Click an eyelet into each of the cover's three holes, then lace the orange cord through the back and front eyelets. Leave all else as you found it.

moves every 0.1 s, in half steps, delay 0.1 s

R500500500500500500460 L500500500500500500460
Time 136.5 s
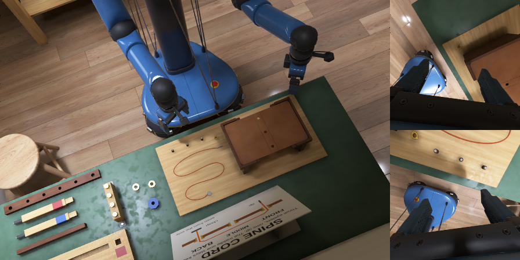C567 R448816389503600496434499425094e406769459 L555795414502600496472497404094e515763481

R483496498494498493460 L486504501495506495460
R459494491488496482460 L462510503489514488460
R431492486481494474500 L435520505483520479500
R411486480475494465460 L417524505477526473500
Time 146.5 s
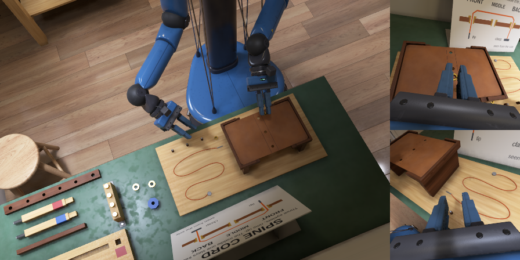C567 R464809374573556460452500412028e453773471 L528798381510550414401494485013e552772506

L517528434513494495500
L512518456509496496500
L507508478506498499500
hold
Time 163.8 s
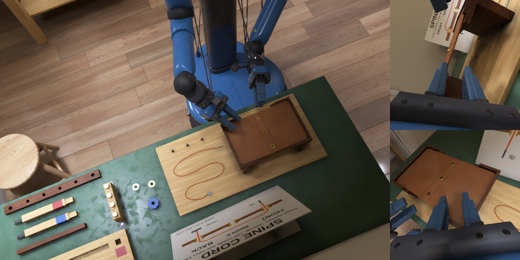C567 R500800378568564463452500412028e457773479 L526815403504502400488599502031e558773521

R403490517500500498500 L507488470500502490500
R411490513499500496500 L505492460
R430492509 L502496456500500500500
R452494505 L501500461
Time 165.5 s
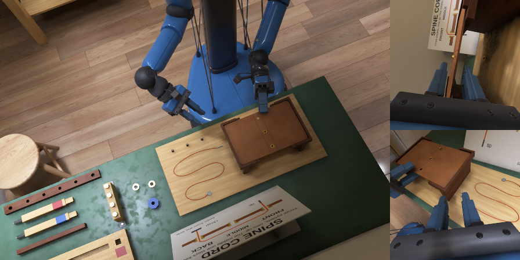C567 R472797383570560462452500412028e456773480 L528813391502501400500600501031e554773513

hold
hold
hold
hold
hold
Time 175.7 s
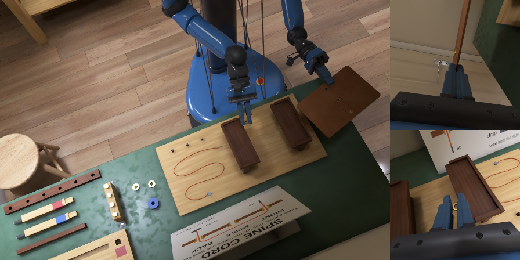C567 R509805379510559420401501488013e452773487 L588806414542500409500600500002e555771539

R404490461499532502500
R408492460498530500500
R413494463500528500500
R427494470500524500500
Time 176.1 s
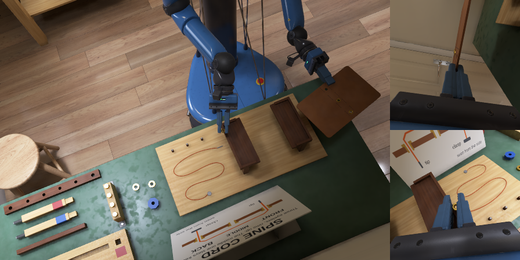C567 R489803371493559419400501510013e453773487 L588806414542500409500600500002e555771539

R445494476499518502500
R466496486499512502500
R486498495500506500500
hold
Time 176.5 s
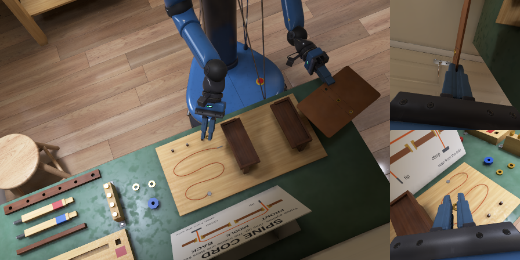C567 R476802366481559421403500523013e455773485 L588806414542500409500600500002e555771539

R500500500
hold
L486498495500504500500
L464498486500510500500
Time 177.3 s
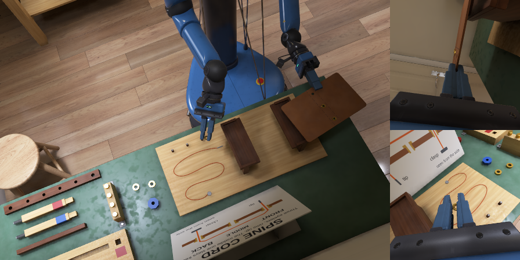C567 R476802366481559421403500524013e455773485 L574806409531500405499600500002e557772538

L414500467500524498500
L414500467500524500500
L414500467500524500500
L416500467500524500500
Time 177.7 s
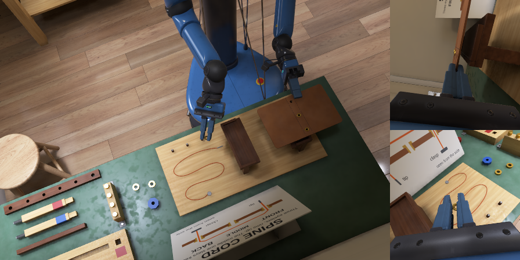C567 R476802365481559421403500524013e455773485 L556807402513500401500600500002e559772532

L416500467500520500500
L414500467
L421502470
L432502473500502500500
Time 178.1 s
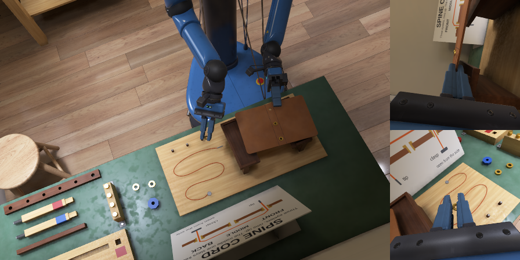C567 R476802366481559421403500524013e455773485 L537807394503500400500600500002e558773524

L448508482
L471514489
L488514495
L498508500
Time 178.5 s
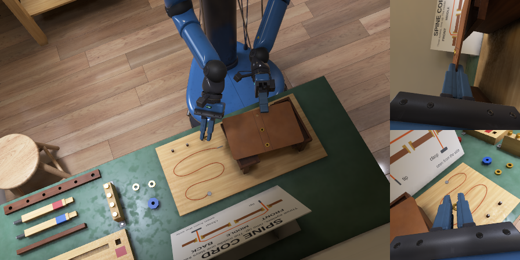C567 R476802365481559421403500524013e455773485 L528809391502500400500600500002e555773516

L500504502
L500504502
L500506500
L500508500
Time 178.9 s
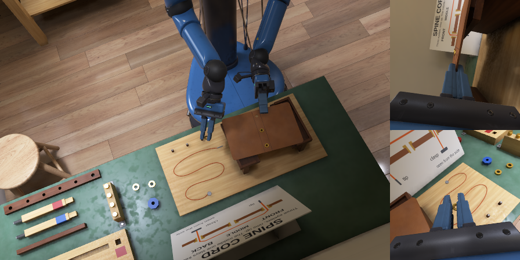C567 R476802366481559421403500524013e455773485 L528810391502500400500600500002e555773514

L500510500
L500512500
L500512500
L500514500
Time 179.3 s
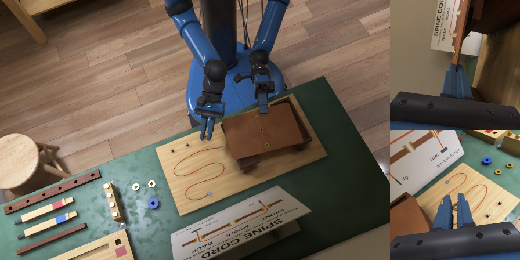C567 R476802366481559421403500524013e455773485 L528811391502498400499600498002e554773513

hold
hold
hold
L500512502
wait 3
L501512504
hold
hold
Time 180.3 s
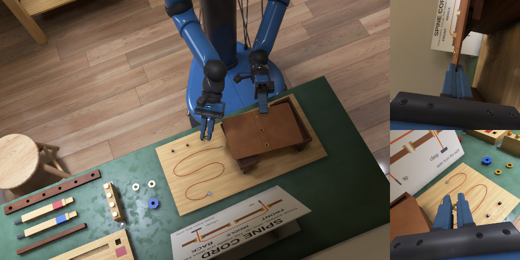C567 R476802366481559421403500524013e455773485 L528811391502498400499600498003e554773513

hold
hold
L501514506
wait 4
L500498502
L500486500
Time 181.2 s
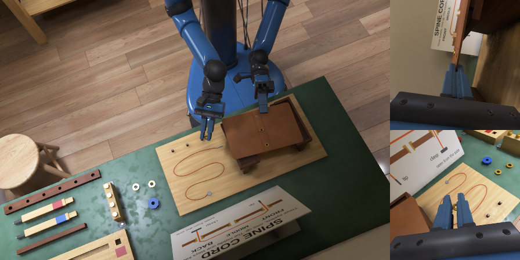C567 R476802366481559421403500524013e455773485 L528811391502497400499600497003e554773513

L501484498504494499500
L505488497498486500500
L505494497498484500500
L505498497500486500500
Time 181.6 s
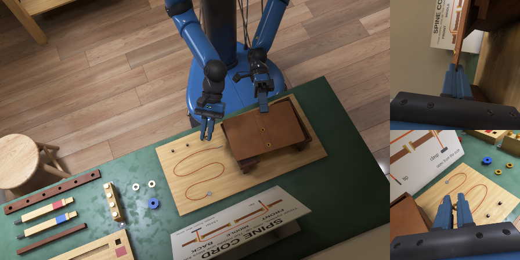C567 R476802366481559421403500524013e455773485 L528809391507500400500600500002e554773514

L503500497500490500500
L502498500
hold
hold
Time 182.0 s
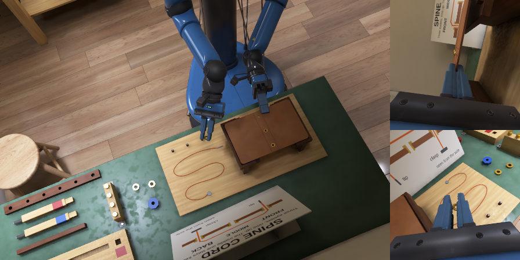C567 R476802365481559421403500524013e455773485 L529809390514501401500600501002e553773512

hold
hold
L500502500
L502504500498498500500
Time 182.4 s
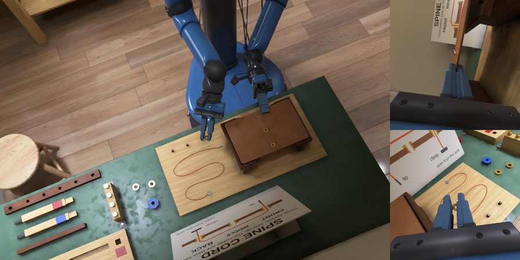C567 R476802365481559421403500524013e455773485 L529809390514501401500600501002e553773512

L502506500
L500506500
L500506500
L500506500
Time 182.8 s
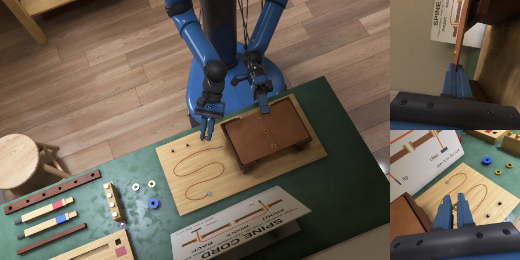C567 R476802365481559421403500524013e455773485 L529810390515500401500600500002e553773511

L500506500
L500508500
L500512500
L500512500
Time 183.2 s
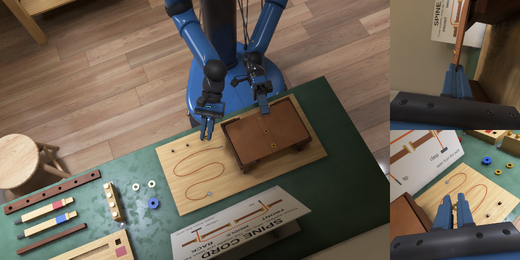C567 R476802366481559421403500524013e455773485 L529811390515499401501600499002e552772510

L500512500
hold
hold
L500504500
L500498500
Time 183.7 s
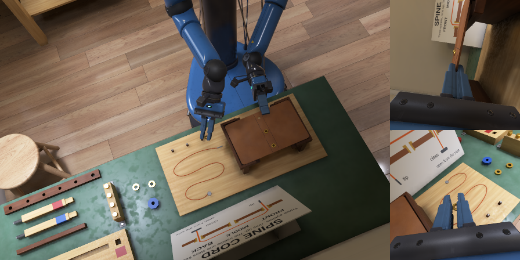C567 R476802366481559421403500524013e455773485 L529811390515498401502600498003e552772510

L498500500505502505500
L497506503507502504500
L497510503505502503500
L499512502
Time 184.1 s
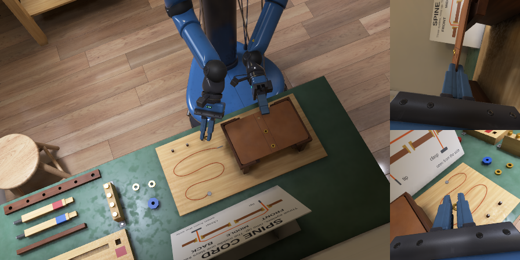C567 R476802365481559421403500524013e455773485 L529811390515501401499600501003e553773511

L500506500
L500508500
L500510500
L500512500
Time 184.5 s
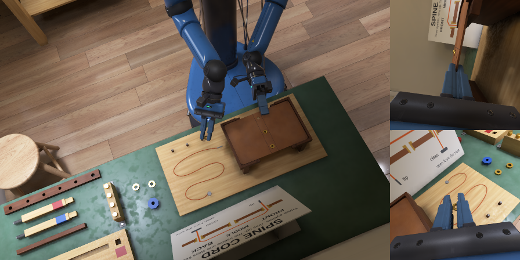C567 R476802366481559421403500524013e455773485 L529812390514501401499600501003e552773511

hold
hold
hold
L500500498500500500500
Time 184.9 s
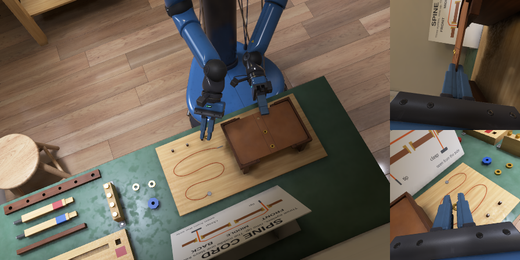C567 R476802366481559421403500524013e455773485 L529812390514501401499600501002e552772510

hold
hold
hold
hold
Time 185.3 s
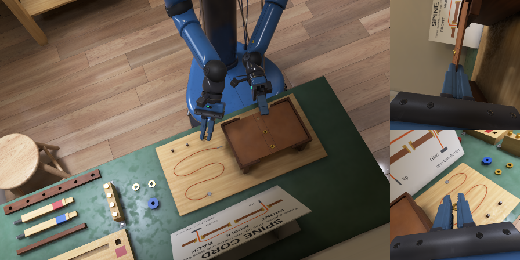C567 R476802366481559421403500524013e455773485 L529812390514500401500600500002e552773510

L500498500500500500500
hold
hold
hold
L500500500500500500528
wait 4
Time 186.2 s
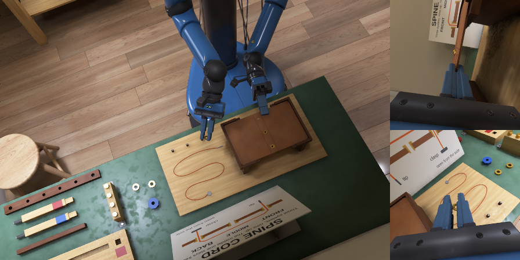C567 R476802366481559421403500524013e455773485 L529812390514500401500600500011e552773510

hold
hold
hold
L499500504
L497506521505500503500
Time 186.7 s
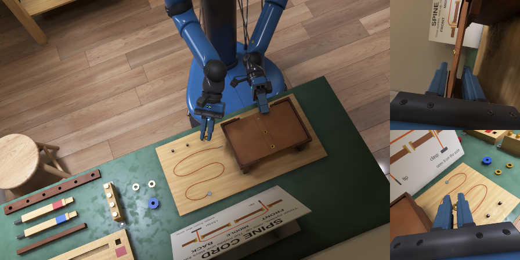C567 R476802366481559421403500524013e455773485 L529812390515500401500600500030e552773510

L496508542
L495496547
L495480538500502502500
L497472523497508513500
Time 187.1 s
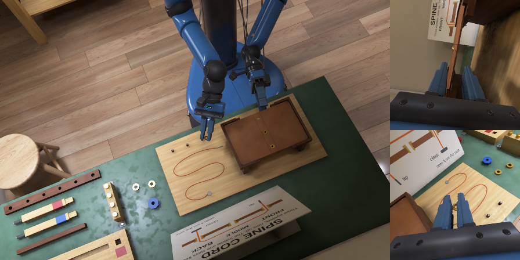C567 R476802366481559421403500524013e455773485 L528812398514503401498600503030e555773516

R502500501 L499470513492514529500
R519502510500494500500 L499458506495524547500
R541502523500488500500 L501444504501532557500
R562504537500482500500 L511438504508530558500
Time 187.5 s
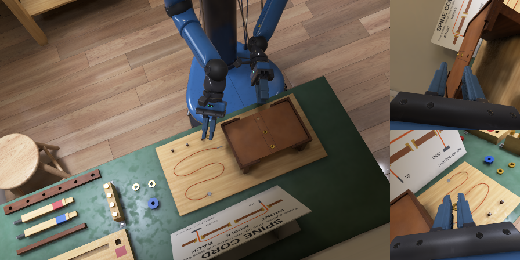C567 R479802367483559421402500521013e455773485 L527804401499503400472596503030e560773525

R572504544500480500500 L519442504513526554500
R560502537500484500500 L519464502513516536500
R539504524500488500500 L514484499509508519500
R526504514500490500500 L507488496505504511500
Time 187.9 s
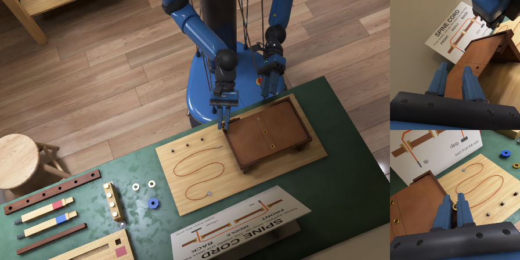C567 R492803375493558419400500509013e452773488 L531794401482508402443581517030e561772534

R526502512502492500500 L510490498505504511500
R528502516502492500500 L512494499507502511500
R529502518500492498500 L515496501507500511500
R541502527500488498500 L529494501517502521500
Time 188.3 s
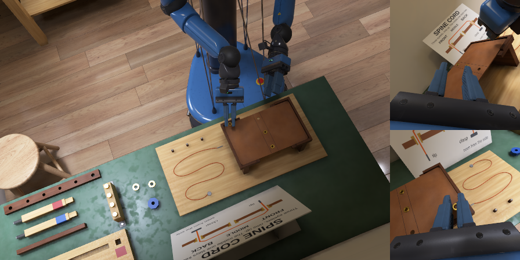C567 R498804378498559419400500503013e451773489 L534793401478510403437575522030e560772535

R565504540500482500500 L553498500533506535500
R577506545500478500500 L570506500546504547500
R574506544500478500500 L576510498556498552500
R562506537500482500500 L576514498563492547500
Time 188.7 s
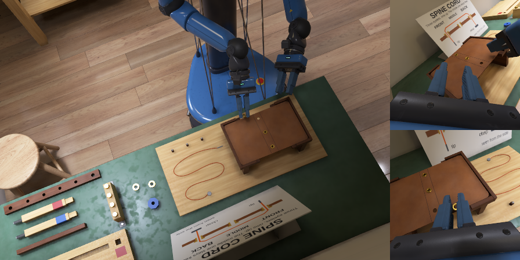C567 R512805387509559419401500489013e449773489 L546793401470528409420545540030e556772535

R545504526500486500500 L568514500563488538500
R527502516502492500500 L554512502552486529500
L537508501540486519500
R502500501 L521504501525492510500
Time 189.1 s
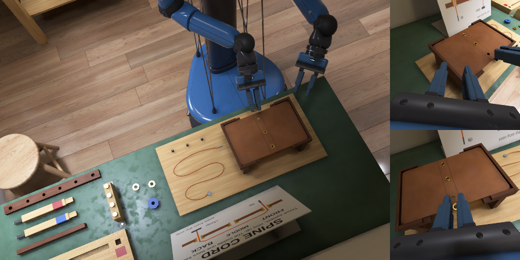C567 R521805392515559421402500481013e448773488 L560796401467555424410504543030e556773523

hold
L500500500
L500500500500500500500
hold
R502502489
